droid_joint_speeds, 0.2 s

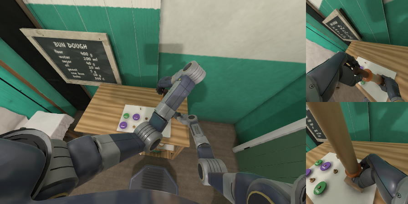R joints 2 21 -9 42 74 -44 -36, 529 -12 74, -14 73 -67, 98 19 0, 10, tips 15 30 124, 15 66 125, 6 45 63, -10 42 56, -22 42 51. L joints -44 53 8 65 -49 -113 74, 533 -6 360, 0 0 -100, -54 -84 0, 21, tips 16 -29 124, 21 -65 125, 4 -65 125, -12 -60 122, -27 -63 109. Torso joints 768. Base. Head 8 54. Camera 108 9 840, 58 8 -81, 14 -99 0

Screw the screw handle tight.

[0.00, 0.01, 0.00, -0.01, 0.00, 0.00, 0.00, 1.00, 0.000, 0.000, 0.000, 0.000, 0.000, 0.000, 0.000, 0.000, 0.000, 0.000, 0.000, 0.000, 0.000, 0.000, 0.000, 0.13, -0.50, -0.15, 0.91, 0.54, 0.56, -1.47, 0.93, -0.004, -0.009, 0.000, -0.001, 0.005, 0.000, -0.001, 0.014, -0.002, 0.000, 0.009, 0.000, 0.000, 0.009, 0.000, -0.001, 0.000, 0.000, 0.00, 0.00, 0.00]
